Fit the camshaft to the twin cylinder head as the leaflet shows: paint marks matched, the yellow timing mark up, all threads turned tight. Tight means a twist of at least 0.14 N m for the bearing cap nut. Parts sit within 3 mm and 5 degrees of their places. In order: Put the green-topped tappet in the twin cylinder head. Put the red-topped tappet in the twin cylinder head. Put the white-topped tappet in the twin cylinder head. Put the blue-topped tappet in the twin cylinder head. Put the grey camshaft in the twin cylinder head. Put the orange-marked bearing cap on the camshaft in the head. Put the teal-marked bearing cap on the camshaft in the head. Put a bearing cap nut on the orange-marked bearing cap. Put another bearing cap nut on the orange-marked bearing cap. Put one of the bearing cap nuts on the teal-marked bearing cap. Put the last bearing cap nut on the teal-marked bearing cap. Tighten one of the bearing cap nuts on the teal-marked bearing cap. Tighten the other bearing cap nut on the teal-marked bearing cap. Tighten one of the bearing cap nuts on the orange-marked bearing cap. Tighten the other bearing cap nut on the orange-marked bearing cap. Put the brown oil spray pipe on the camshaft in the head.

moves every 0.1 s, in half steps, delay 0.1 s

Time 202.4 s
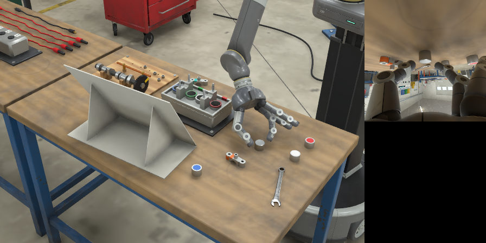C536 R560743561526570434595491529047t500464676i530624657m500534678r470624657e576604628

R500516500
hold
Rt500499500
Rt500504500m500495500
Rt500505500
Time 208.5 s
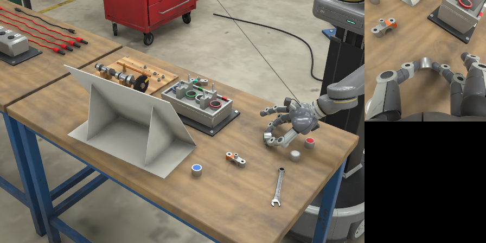C536 R571747568430569517511487599031t500473675i530594676m500527678r470595676e693640587

Rt500488501i500517491m500507500r500517491
Rt500488501i500521488m500504500r500526484
R500506500t500489502i500514490m500501500r500516489
Rt500490502i500512491r500512491
Rt500490502i500509493
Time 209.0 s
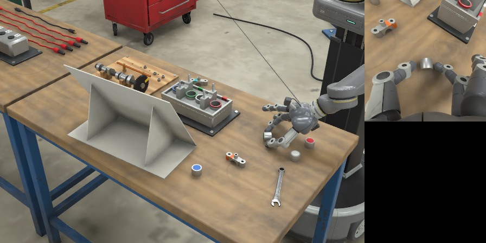C536 R571746569430569517511488599045t500465675i530615664m500533678r470619662e693640588

Ri500506496
Ri500503498r500501499
hold
R501506498502500496500
R498498499500500489500t500492502r500502498e476468490
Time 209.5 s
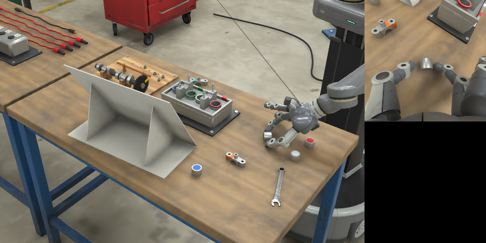C536 R571746569429569516511488599047t500463675i530624657m500534678r470623658e693640588

R497490501500500478500
R495488502499502471500
R491488501497502466500t500502500
R491492501497502464500t500507499
R491492501498502462500t500508499
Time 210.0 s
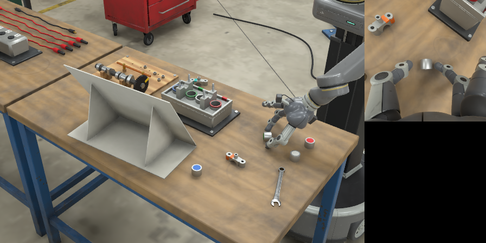C536 R570745569445582516510488599054t500456677i530625657m500534678r470623659e676621584

R493494501496502462500
R491496501496504464500
R491496501496504464500
R491496501496502464500
R490498502496502464500
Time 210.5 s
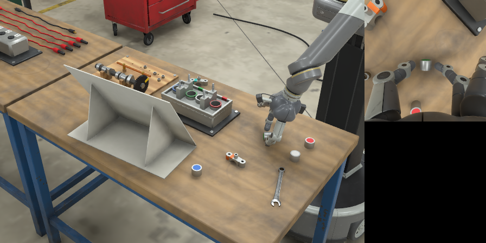C536 R569744569476596514508487599047t500464676i530625657m500534678r470623659e645603586

R492500503496502462500
R491500501496502462500
R491500501496504464500
R493502501496504464500
R493502501496502462500
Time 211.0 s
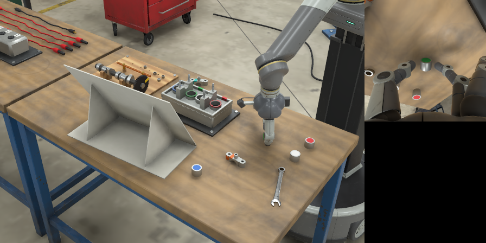C536 R568743569509599511505488599047t500464676i530625657m500534678r470623659e619601593

R490504502496502462500
R490504502496502464500
R492506503496502464500
R495506502496504464500
R495508502496504464500
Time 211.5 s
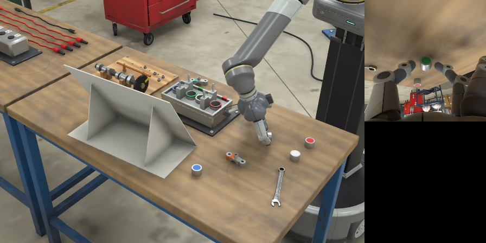C536 R566744569543590508503490599047t500464676i530625657m500534678r470623659e598613600

R493510501496502464500
R493514501497502466500
R495516502497502471500
R499510502497502481500
hold
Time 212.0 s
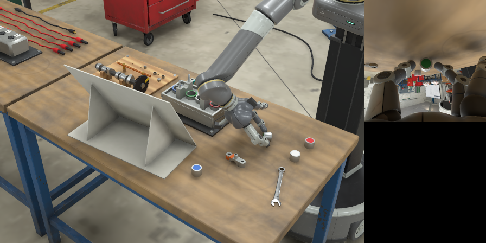C536 R565746570569572504502492600047t500464676i530625657m500534678r470623659e583635609

hold
hold
R501500503
Rt500505500m500496500r500502498
R502500501m500495500
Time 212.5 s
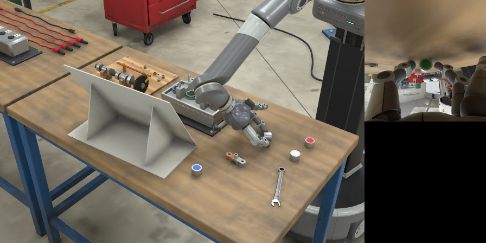C536 R565746570571570503503493600047t500464676i530625657m500534678r470623659e582637610

Rt500506500m500495500
Rt500506500m500495500
Rt500505500m500495500
Rt500506500m500495500
Rt500506500m500495500
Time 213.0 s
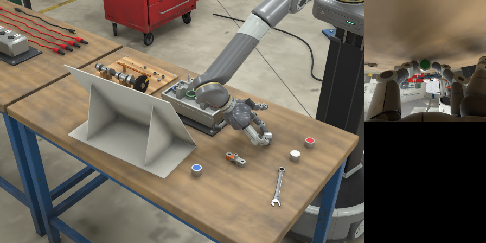C536 R565746570571570503503493600032t500471676i530625657m500526678r470622660e582637609

Rt500503499m500495499
Rt500508497i500497503m500486495r500499500
Rt500514494i500493506m500477490r500496504
Rt500516494i500492507m500475490r500493506
Rt500517494i500492506m500475490r500493505
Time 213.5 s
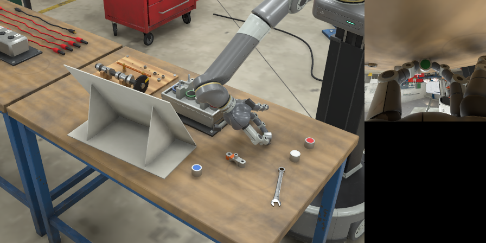C536 R565746570571570503503492600027t500474676i530622660m500524678r470618663e582637609

Ri500492506m500475491r500493505
Ri500492506r500493505
Ri500492505r500493505
R499496502
R498478504500502504500t500516494r500499501
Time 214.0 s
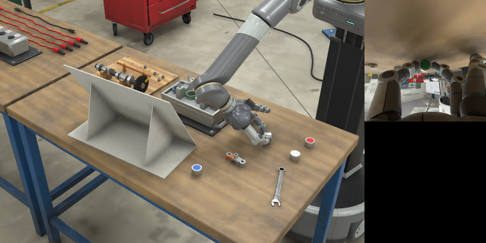C536 R565746570571570503503492600026t500474676i530610669m500524678r470609670e582637609

R492458508497504512500i500494503r500501499
R486454512493506521500i500493504
R482460518491508527500
R478464521491510531500i500495503
R476468522493512534500
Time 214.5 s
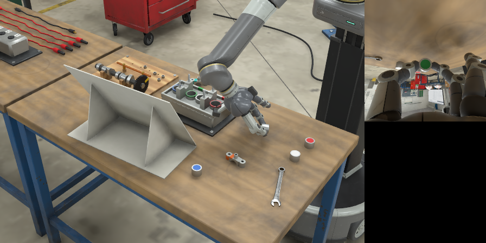C536 R562738573560580497508498600026t500474676i530600674m500524678r470603673e586616609

R477468523493512534500
R477468523493512532500
R476468522495510533500
R476470522494510534500
R477470523496512535500
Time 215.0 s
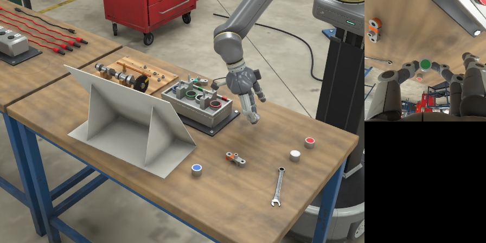C536 R555729579531594485519510598026t500474676i530597676m500524678r470603673e596592613

R477470523497512533500
R476470522497512533500
R473472523499512534500
R473472523499512534500
R474472522499512534500
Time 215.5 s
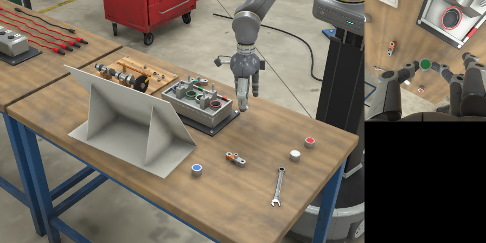C536 R547722585497598479525521595026t500474676i530597676m500524678r470603673e607576618

R473472523501514533500
R470472526501514533500
R468474526503514534500e502472527
R467474527506514533500e497480523
R466476529509516532500e502490510
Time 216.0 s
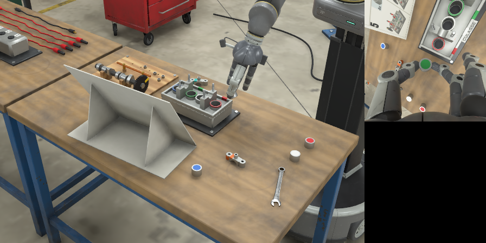C536 R538713592463591482529529591026t500474675i530597676m500524678r470603673e612567625

R461476527509518530500e514502486
R457480530513518525500
R455484531517518522500
R460488523517518516500e532530444
R469494517515514506500e507522468
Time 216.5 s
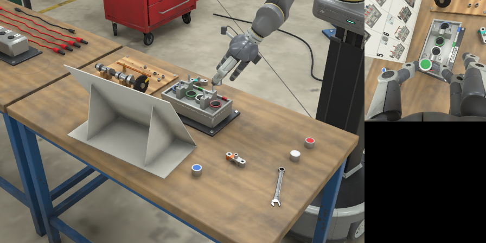C536 R526707602440580500536527589026t500474675i530597676m500524678r470603673e617568620

R472498516513512501500e483514493
R471500518513512501500e466512508
R465504522516516502500e449518513
R453508530523522503500
R446524536524524499500
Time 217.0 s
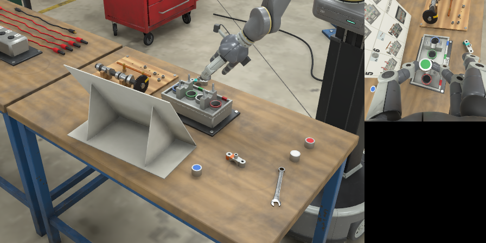C536 R517706608439576519547516587026t500474675i530597676m500524678r470603673e611573618

R447544534525524497500
R461558525518518499500
R479566513510508502500
R493552506504502502500
R499532502
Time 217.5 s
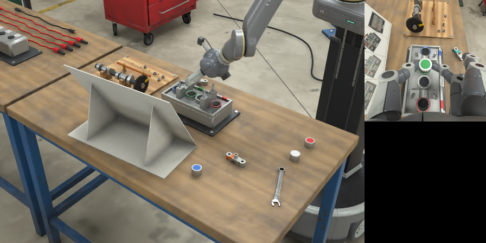C536 R506719616445571544563500578026t500474675i530597676m500524678r470603673e597591612

R500518500
R500510500
hold
hold
R500500500
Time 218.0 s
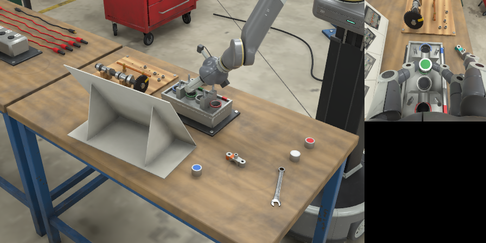C536 R506725616445571544563500578026t500474675i530597676m500524678r470603673e596595610

hold
hold
hold
R500502500502500501500
R500508500
R500512500503500499500
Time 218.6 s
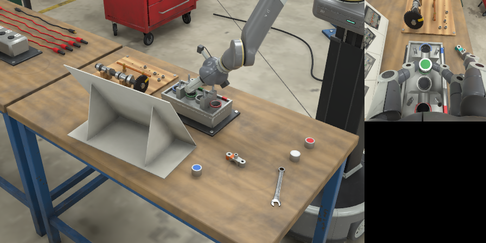C536 R506725616445570545563499578026t500474675i530597676m500524678r470603673e596596610

R500512500
R500512500
R500512500
R500512500
R500514500t500512496i500500499m500481493r500504498
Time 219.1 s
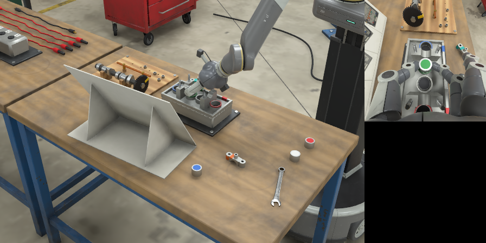C536 R506729616445570545563498578026t500475675i530597676m500524678r470603673e595599609

R500510500t500504499i500500499m500493498r500501499
Rt500499500i500501500m500501500r500499500
Rt500498500i500501500m500502500r500499501
Rt500497500m500503500r500496502
Rt500496500m500503500
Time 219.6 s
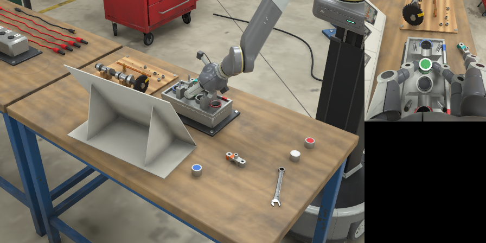C536 R506730616445570545563498578031t500472676i530598675m500527678r470603673e594600608

Rt500494500i500513492m500505500r500511493
Rt500494500i500520488r500516490
Rt500497500i500520487r500518487
Ri500513490m500501500r500512491
Rm500499500r500509492
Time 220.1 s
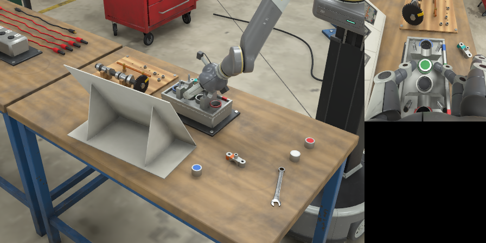C536 R506730616445570545563498578042t500466676i530617663m500532678r470615665e594600608

R500500500i500505496m500499500r500508493
Ri500509492
Ri500508493
Ri500505496
R500496500
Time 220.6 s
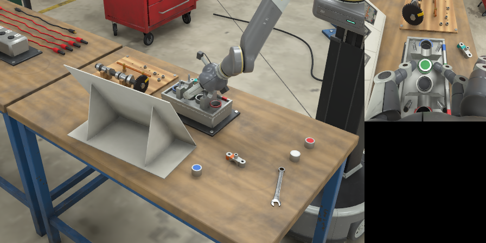C536 R506730616445570545563498578041t500466676i530624658m500531678r470625657e594600608

R500482500
R502464501t500497500m500504500
R507440499
R516422492500496500500m500503500
R540422477500490500500
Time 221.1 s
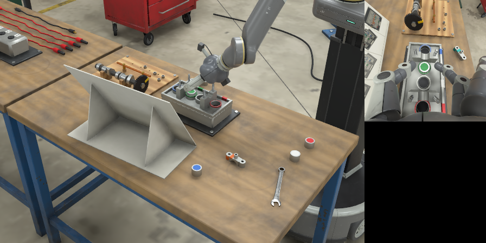C536 R507720616445570545562499578046t500464676i530625657m500534678r470625657e596594611

R561432467501486498500
R578450459503482499500
R586468454503480499500
R590480451503478499500
R590490451503478499500
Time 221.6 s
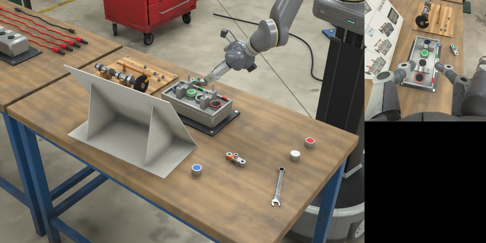C536 R526705605438571535548498588048t500464676i530625657m500534678r470625657e612576614

R592500451502478501500
R592508451502478501500
R592516451501478498500
R589524452501478498500
R586528454503478499500
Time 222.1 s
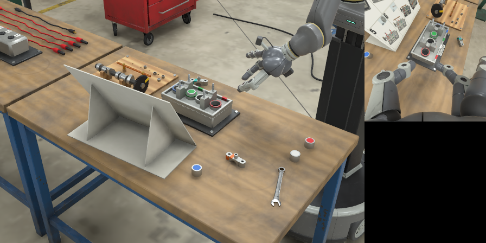C536 R552707591432570521527497596048t500464676i530625657m500534678r470625657e628571611

R587532452503478499500
R586536454503480499500
R586536455500480500500
R584538455500478500500
R584540455503478499500
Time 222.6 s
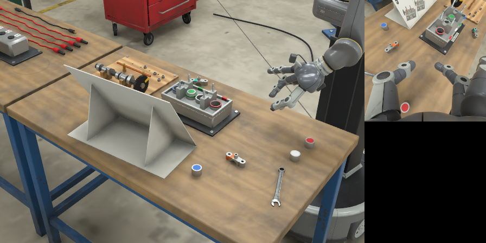C536 R576716577429570508506495600048t500464676i530625657m500534678r470625657e641575604

R584542455503478499500
R581544456500478500500
R580544458500480500500
R574542462500482500500
R551538471500486500500
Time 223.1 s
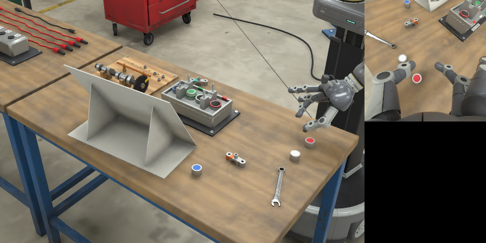C536 R599729565429570495486493599048t500463676i530625657m500534678r470625657e654584596

R528532485501492498500
R511520494
R503508499
R502502501
hold
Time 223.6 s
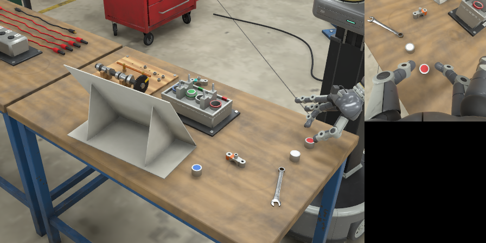C536 R605735561429570492481493598048t500463676i530625657m500534678r470625657e659590592

hold
R498500499
hold
hold
R499516502
R497530501500498500500
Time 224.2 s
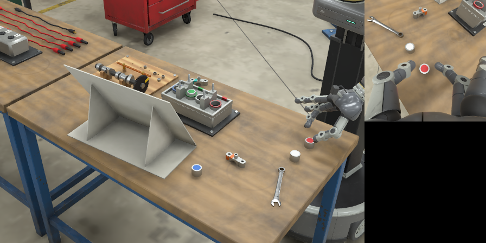C536 R605735561430571492481493598048t500463676i530625657m500534678r470625657e659590592

R497536501
R500534500
R499532502
R499528502
R500516500
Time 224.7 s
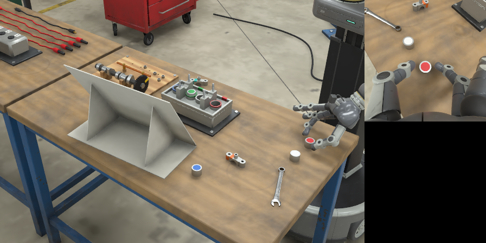C536 R604744562430570491480493598048t500463676i530625657m500534678r470625657e660599588

hold
hold
Rt500504500m500496500
Rt500505500m500495500
R500500500t500505500m500495500
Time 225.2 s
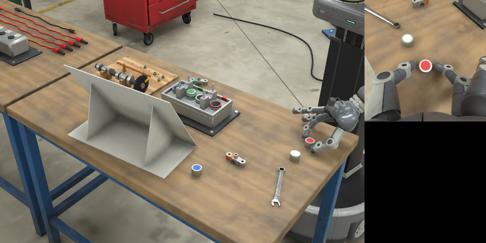C536 R604746562430571491480493598044t500465676i530625657m500533678r470625657e660600587

Rt500505500m500495500
Rt500505500m500495500
Rt500505500m500495500
Rt500505500m500495500
Rt500501500m500499500
Rt500505498i500498502m500492497r500498502
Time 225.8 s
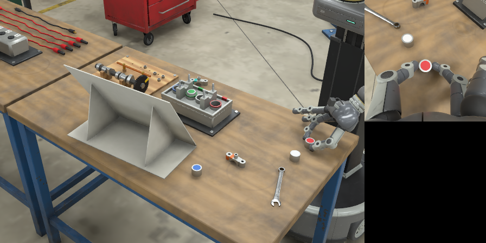C536 R604746562430571491480493598030t500472676i530625657m500526678r470625657e660600587

Rt500510496i500494505m500483494r500494505
Rt500515495i500493506m500476491r500493506
Ri500493506m500478492r500493506
Rt500515495i500492506m500478492r500492506
Ri500492506r500492506
Ri500492506r500492506
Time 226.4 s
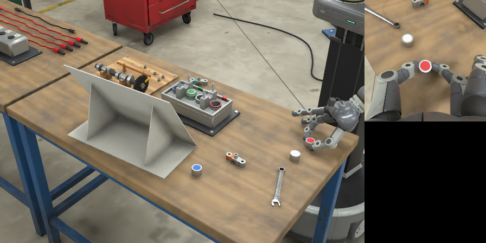C536 R604746562430571491480493598027t500473675i530616664m500524677r470616664e660600587

R499496502i500492505r500492505
R491476505500502500500
R478454511500508500500i500497502r500498501
R451446523500516500500i500496502r500496502
R427448535500524500500
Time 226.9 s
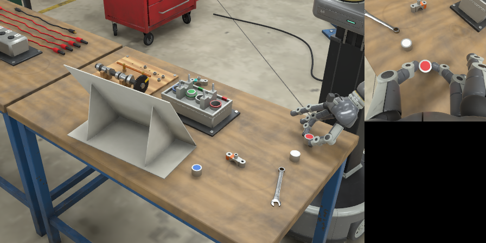C536 R602741563429571493483493598027t500474675i530606671m500524677r470605671e658596589

R415450538500528500500e439462522
R411454541500528500500i500497502r500496502e436468523
R411460543500528500500i500496502r500496502e441474523
R409464542500530500500
R406468543502530501500i500499500r500497501
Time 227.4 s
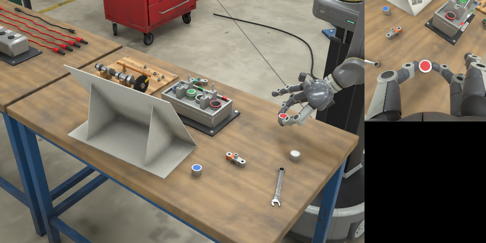C536 R579728574430571510508493599027t500474675i530600674m500524677r470600674e643585596

R404474545502530501500i500499500r500497501
R404480545500532500500
R404484545499532502500i500497501r500497501
R403492546499530502500
R403496546500530500500
